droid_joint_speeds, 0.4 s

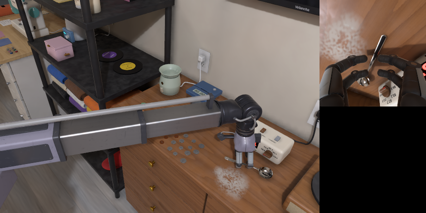R joints 74 204 207 -3 -83 -68, 292 -891 25, -1 -14 -99, 99 -11 1, 20, tips 18 -18 131, 18 18 130, -18 18 130, -18 -18 130. Torso joints 784. Camera -356 -611 782, 78 3 -62, 4 -100 0

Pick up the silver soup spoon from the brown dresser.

[-0.04, 0.005, 0.005, -0.15, -0.02, 0.82, 0.85, 0.000, 0.000, 0.000, 0.000, 0.000, 0.000, 0.000, 0.000, 0.000, 0.000, 0.000, 0.000, -0.002]
